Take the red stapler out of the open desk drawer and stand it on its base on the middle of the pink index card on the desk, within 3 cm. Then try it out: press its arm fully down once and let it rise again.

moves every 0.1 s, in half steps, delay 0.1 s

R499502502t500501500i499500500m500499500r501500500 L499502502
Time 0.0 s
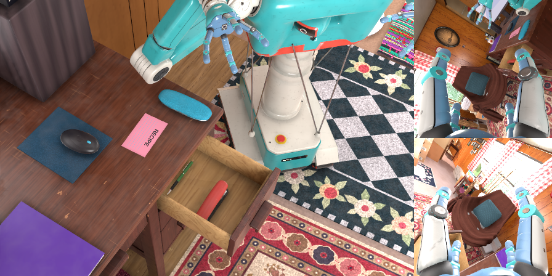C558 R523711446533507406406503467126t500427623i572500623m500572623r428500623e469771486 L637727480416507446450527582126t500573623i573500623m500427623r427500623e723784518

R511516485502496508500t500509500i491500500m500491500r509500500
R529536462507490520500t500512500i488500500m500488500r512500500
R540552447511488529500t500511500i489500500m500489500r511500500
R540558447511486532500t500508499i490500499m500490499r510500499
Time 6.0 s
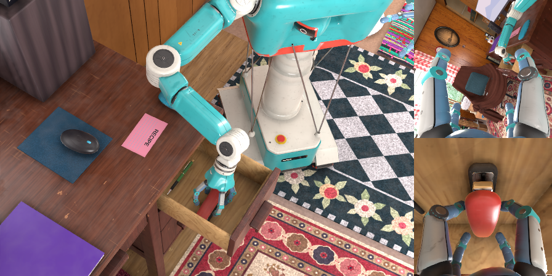C558 R513821402477591465524470408071t500457623i541500624m500541624r459500624e478761474 L637727480416507446450527582126t500573623i573500623m500427623r427500623e723784518

Rt500505500i495500500m500495500r505500500
Rt500505500i495500500m500495500r505500500
Rt500505500i494500500m500494500r506500500
Rt500506500i494500500m500494500r506500500
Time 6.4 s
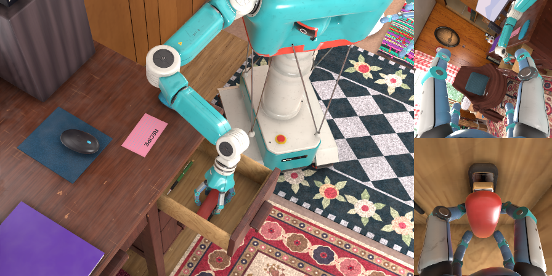C558 R513821402477591465524470408060t500463623i536500624m500536624r464500624e478761474 L637728480416507446450527582126t500573623i573500623m500427623r427500623e723784518

Rt500506500i494500500m500494500r506500500
Rt500506500i494500500m500497500r506500500
Rt500506499i494500499m500499499r501500499
Rt500506499i494500499
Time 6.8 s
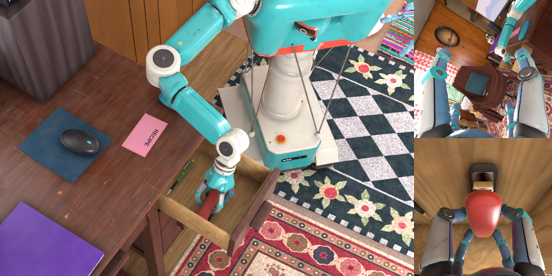C558 R513821402477591465524470408050t500470623i530500624m500533624r468500624e478761474 L637728480416507446450527582126t500573623i573500623m500427623r427500623e723784518

R502502501t500505500i494500500r500500499
Rt500504500
Rt500502500i496500500m500499500
Rt500499500i495500500
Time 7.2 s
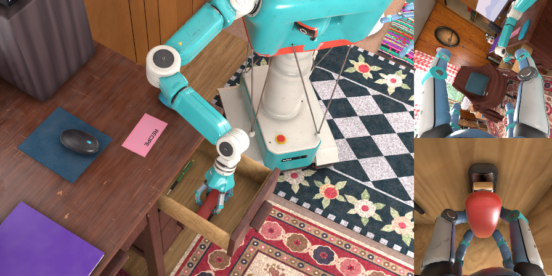C558 R513821402477591465524470408045t500475623i524500623m500533623r467500623e478761474 L637728480416507446450527582126t500573623i573500623m500427623r427500623e723784518

Ri494500500
Rm500499500
Rt500507498i492500497m500491498r509500498
Rt500519492i477500487m500474490r526500490
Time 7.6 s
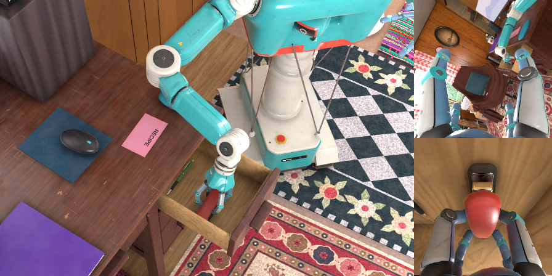C558 R513821401477591465524470408046t500474623i520500624m500533623r467500623e478761474 L637728480416507446450527582126t500573623i573500623m500427623r427500623e723784518

Rt500528485i465500474m500462479r539500479
Rt500520489i470500479m500468483r533500483
R498498503t500515493i473500483m500470486r530500486
R500482504i474500483
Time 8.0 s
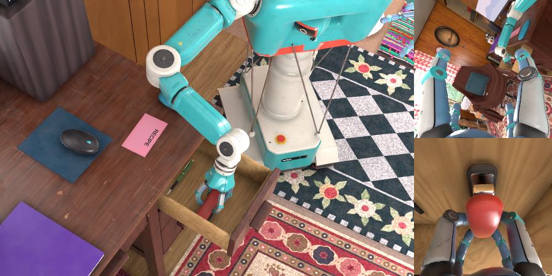C558 R513821401477590464524470408036t500481621i518500622m500530622r470500622e478761474 L637728480416507446450527582126t500573623i573500623m500427623r427500623e723784518

R500462504
R502432504t500516492i472500481m500469484r532500484
R504410505t500519490i469500478m500465481r535500481
R502400504t500521487i466501474m500462477r538501477
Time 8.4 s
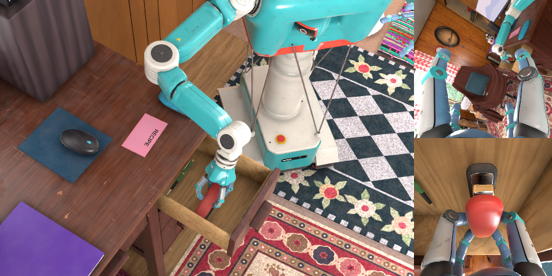C558 R514810402477591465524470408036t500480621i518500622m500530623r470500622e478758474 L637728480416507446450527582126t500573623i573500623m500427623r427500623e723784518

R501398503t500522487i465501473m500461476r540501476
R500398500i465501472
R498398499i465501473r540501476
R498410499
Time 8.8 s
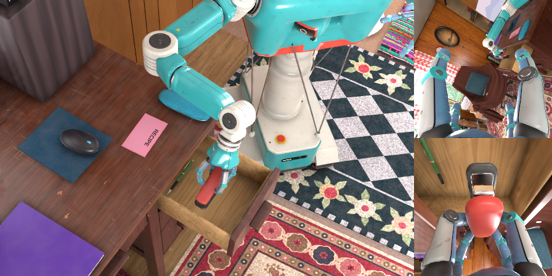C558 R514788402477591465525470408035t500481621i517500622m500530622r470500622e477749475 L637728480416507446450527582126t500573623i573500623m500427623r427500623e723784518

R498426499i465501473m499461475r539501476
R498458499i465501473m499461475r539501476
Rt500521488i465501473m499461475r540501476
Ri465501473m499461475r540501476
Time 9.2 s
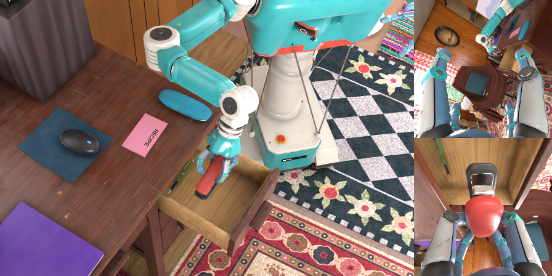C558 R513775402477591465525470408035t500481621i517500622m500529622r470500622e479743474 L637728480416507446450527582126t500573623i573500623m500427623r427500623e723784518

Ri465501473m499461475r540502476
R497498505i465502473m499461475r539502476
R476488521500502500500i465502473m499461475r539502476
R450478538497506501500i465502473m499461475r539502476
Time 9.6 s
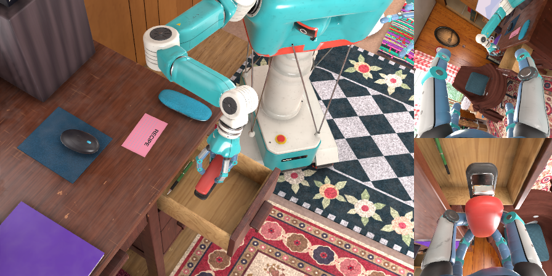C558 R513775403477591465525470408035t500481621i517500622m500529622r470500622e479743474 L637728480416507446450527582126t500573623i573500623m500427623r427500623e723784518

R429474554497510501500i466502473m499461475r540502476
R417478563497516501500i466502473m499461475r540502476
R413484565497520501500i466502473m499461475r539502476
R412492567496522500500i466502473m499461475r539502476
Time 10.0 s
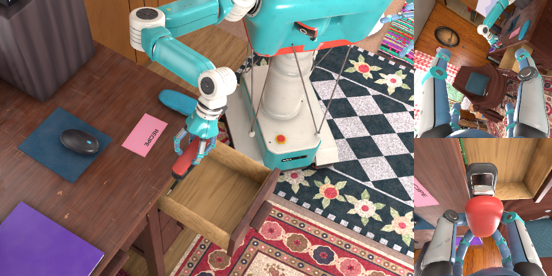C558 R497770414473590465516468406035t500481621i517500622m500529622r470500622e468738486 L637728480416507446450527582126t500573623i573500623m500427623r427500623e723784518

R413500565496522500500i466502473m498461475r539502476
R415506566497522501500i466502473m498461475r540503476
R420514562497522501500t500520489i466503473m498461475r540503476
R426522556497518501500i466503474m498461475r540503476
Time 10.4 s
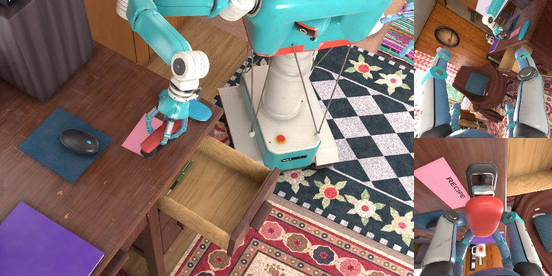C558 R478770428467589468500466406035t500481621i517500622m500529622r470500622e460731506 L637728480416507446450527582126t500573623i573500623m500427623r427500623e723784518

R441530546498512499500i466503474m498461475r539503476
R453536537500508500500i466503474m498461475r539503476
R466538526i466503473m498461474r540503475
R480536518i466503473m498460474r540503475
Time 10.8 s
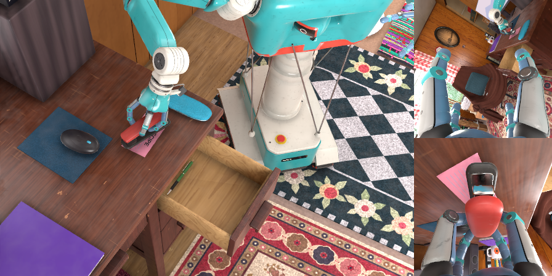C558 R466777437464588470492465407035t500481621i517500622m500529622r470500622e459724520 L637728480416507446450527582126t500573623i573500623m500427623r427500623e723784518

R491530508i466503474m498461475r539503476
R496522502i466503473m498461475r539503475
R499512502i466503473m498461475r539503475
R501504503i466503474m498461475r539503476
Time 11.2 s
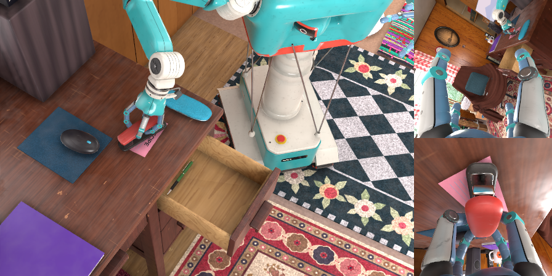C558 R464783439464588470492465407035t500481621i517500622m500529622r470500622e459723522 L637728480416507446450527582126t500573623i573500623m500427623r427500623e723784518

Ri466503474m498461475r539503476
Rt500519490i466503474m498460474r539503476
Rt500515493i473502482m498468483r532502484
Rt500505498i490501495m499488496r512501496
Rt500499500i501500500m500501500r499500500
Rt500498500i502500500m500502500r498500500
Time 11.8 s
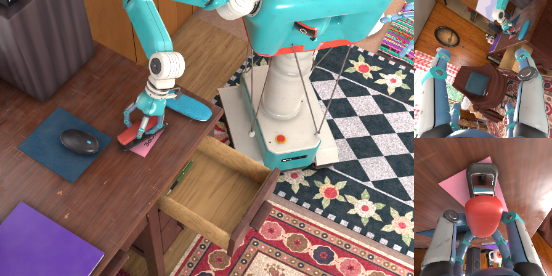C558 R464783439464588469492465407036t500480621i518500622m500530622r470500622e459723522 L637728480416507446450527582126t500573623i573500623m500427623r427500623e723784518

Rt500497500i502500500m500503500r497500500
Rt500496500i503500500m500503500r497500500
Rt500484501i520500500m500512500r487500500
Rt500478501i528500499m500517500r481500500
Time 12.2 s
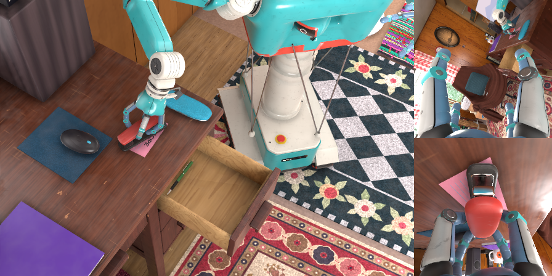C558 R464783439464588470492465407043t500477621i521500622m500533623r466500622e459723522 L637728480416507446450527582126t500573623i573500623m500427623r427500623e723784518

Rt500483501i523500500m500512500r486500500
Rt500491501i511500500m500504500r496500500
Ri502500501m500498500r504500500
hold
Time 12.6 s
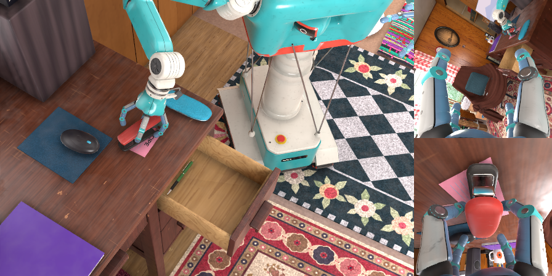C558 R464783439464588470492465407076t500457623i545500622m500547623r451500623e459723522 L637727480416507446450527582126t500573623i573500623m500427623r427500623e723784518

R499500502
R499490502
R500474500
R500460500e498502508
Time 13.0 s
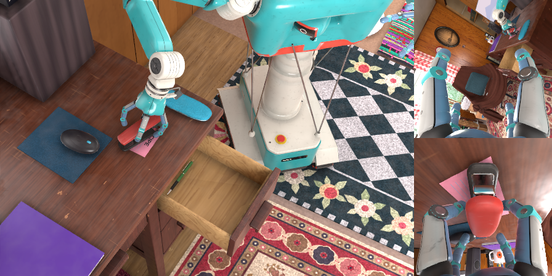C558 R464782439464588470492465407075t500456623i544500623m500544623r455500623e459722522 L637728480416507446450527582126t500573623i573500623m500427623r427500623e723784518

R499454502
R499456502
R499462502
R500478500
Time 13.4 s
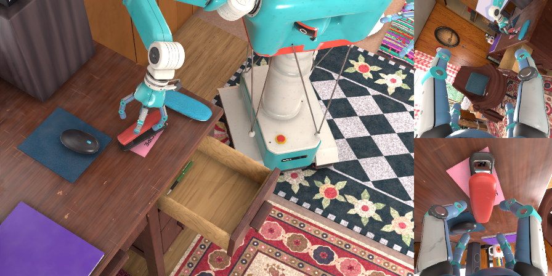C558 R464773439464588470492465407075t500456623i544500623m500544623r456500623e459722523 L637727480416507446450527582126t500573623i573500623m500427623r427500623e723784517

hold
hold
R499502502
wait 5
R502500504498500503500t500505500i495500500m500495500r505500500
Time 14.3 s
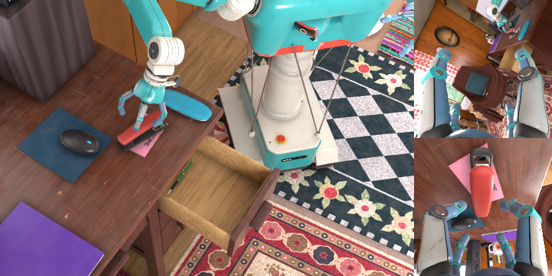C558 R464770439464588470492465407075t500456623i544500623m500544623r456500623e459722523 L637727480416507446450527582126t500573623i573500623m500427623r427500623e723784518

R506498506494500506500
R506496506494500506500t500505500i495500500m500495500r505500500
R506494506496500507500t500505500i495500500m500495500r505500500
R508496507496500507500t500505500i495500500m500495500r505500500
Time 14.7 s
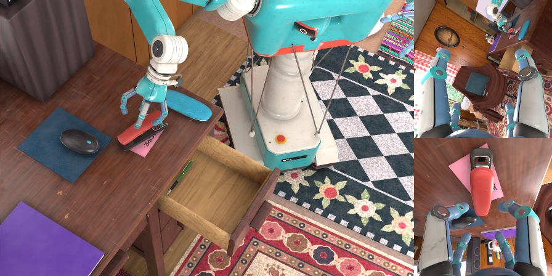C558 R464769440461586467494462408066t500461623i540500623m500540623r460500623e459722524 L637727480416507446450527582126t500573623i573500623m500427623r427500623e723784518

R508498507495498509500t500505500i495500500m500495500r505500500
R507498508495500509500t500505500i495500500m500495500r505500500
R508498507495500509500t500505500i495500500m500495500r505500500
R508500507493500508500t500505500i494500500m500495500r505500500
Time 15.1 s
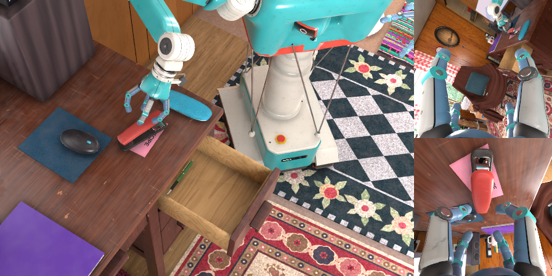C558 R466768441456583464496459409055t500466623i535500623m500535623r465500623e459721525 L637727480416507446450527582126t500573623i573500623m500427623r427500623e723784518

R508502507493500508500t500505500i495500500m500495500r505500500
R508504507495500509500t500505500i495500500m500495500r505500500
R508506507496498507500t500505500i494500500m500495500r505500500
R508508507496498507500t500505500i494500500m500495500r505500500
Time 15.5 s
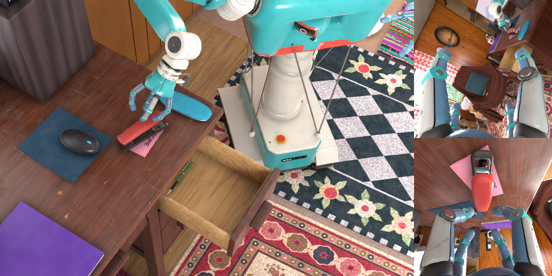C558 R467767442451578461499455411044t500472623i529500623m500530623r470500623e459721526 L637727480416507446450527582126t500573623i573500623m500427623r427500623e723784518

R507510508495500509500t500505500i494500500m500495500r505500500
R508512507495500509500t500505500i494500500m500495500r505500500
R508512507494500506500t500505500i494500500m500495500r505500500
R508512507494500506500t500505500i494500500m500495500r505500500
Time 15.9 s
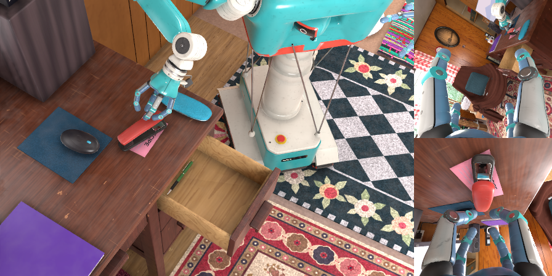C558 R469769443447573458503451413032t500478623i523500623m500524623r476500623e459720526 L637727480416507446450527582126t500573623i573500623m500427623r427500623e723784518

R506512506495500509500t500505500i494500500m500495500r505500500
R506514506495500509500t500505500i494500500m500495500r505500500
R506516506496500507500t500505500i494500500m500495500r505500500
R504518505t500505500i494500500m500495500r505500500
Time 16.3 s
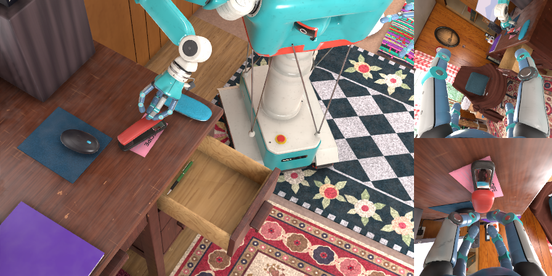C558 R470771444443568455505448415021t500484623i516500624m500519623r481500623e459720525 L637728480416507446450527582126t500573623i573500623m500427623r427500623e723784518

R501520503t500505500i494500499m500495500r505500500
R499522502t500505500i494500499m500495500r505500500
R499524502t500505500i494500500m500494500r505500500
R499526502t500504500i495500500m500494500r505500500
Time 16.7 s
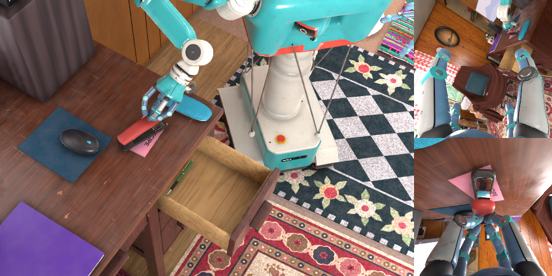C558 R471775444442567454506447415009t500491623i510500623m500514623r486500623e459721524 L637727480416507446450527582126t500573623i573500623m500427623r427500623e723784518

R499528502t500504501i495500500m500494500r506500500
R499528502t500504500m500494500r506500500
R497528501i496500499m500493499r506500499
Rm500496498r504500498
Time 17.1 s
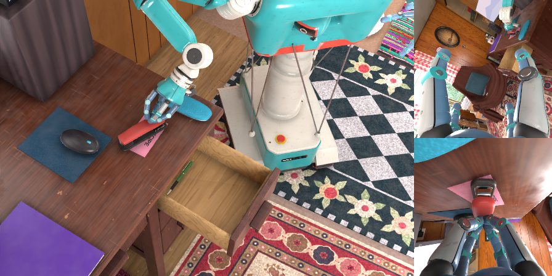C558 R471778445441566453507446416001t500495624i507500624m500509624r490500624e459722523 L637727481416507446450527582126t500573623i573500623m500427623r427500623e723784518

R497528501t500513492i480500488m500480487r520500488
Rt500523483i468500473m500467472r533500473
Rt500529475i461500460m500461460r539500461
R497522501t500527477i462500463m500463463r537500464
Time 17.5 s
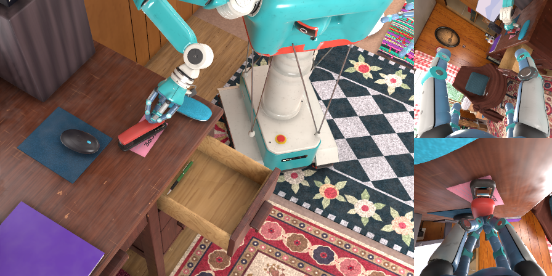C558 R471778444441565453507446416000t500496623i506500624m500506624r493500624e459722522 L637728481416507446450527582126t500573623i573500623m500427623r427500623e723784518

R497502501t500509494i479500485m500480485r520500485
R498476503t500473507i517500505m500520505r480500505
R501440505t500440503i562500502m500558504r442500503e500492523
R507416508t500435500i562500501m500564500r435500500e499494525
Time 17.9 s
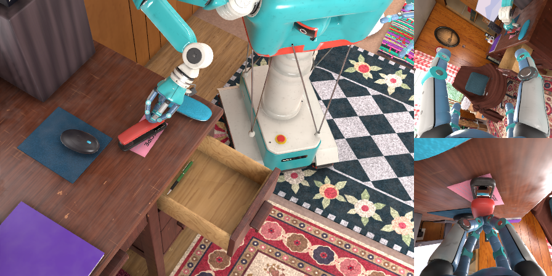C558 R471776444442567454506447415000t500494624i507500624m500507623r492500623e459721523 L637728480416507446450527582126t500573623i573500623m500427623r427500623e723784517

R514410513t500448493i554500496m500553496
R522410518t500477493
R526416522t500493497
R528430523t500499500i504500498
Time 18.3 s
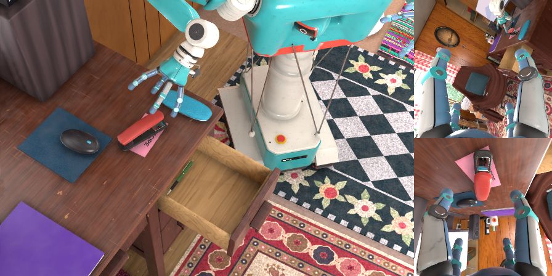C558 R474757447442567454506448415126t500428623i568500625m500568625r431500625e459720527 L637727480416507446450527582126t500573623i573500623m500427623r427500623e723784517

R526448522m500502499
R524466519
R512482512
R504496505
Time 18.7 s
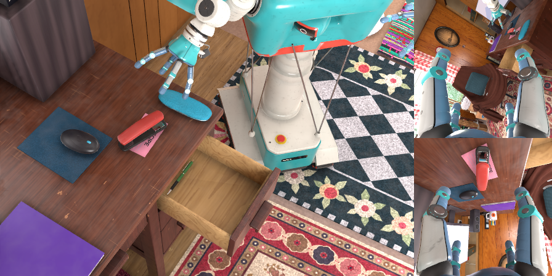C558 R480745452442567454506448415126t500427623i572500624m500572623r428500624e459721525 L637727480416507446450527582126t500573623i573500623m500427623r427500623e723784518

hold
hold
hold
hold
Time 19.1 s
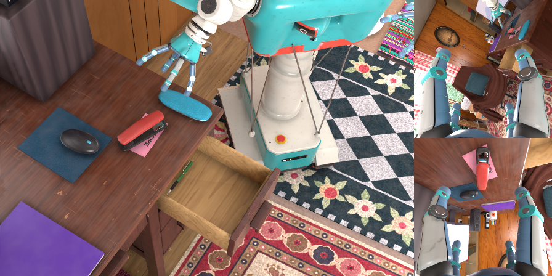C558 R481744452442567454506448415126t500427623i572500623m500573623r428500624e459721525 L637727480416507446450527582126t500573623i573500623m500427623r427500623e723784518

hold
hold
hold
hold
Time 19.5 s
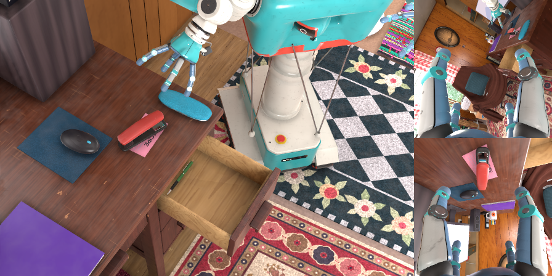C558 R481744452442567454506448415126t500427623i572500623m500573623r428500624e459721525 L637727480416507446450527582126t500573623i573500623m500427623r427500623e723784518

hold
hold
hold
hold
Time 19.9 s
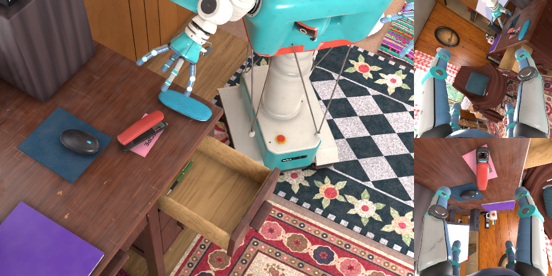C558 R481744452442567454506448415126t500427623i572500623m500573623r428500624e459721525 L637727480416507446450527582126t500573623i573500623m500427623r427500623e723784518

done
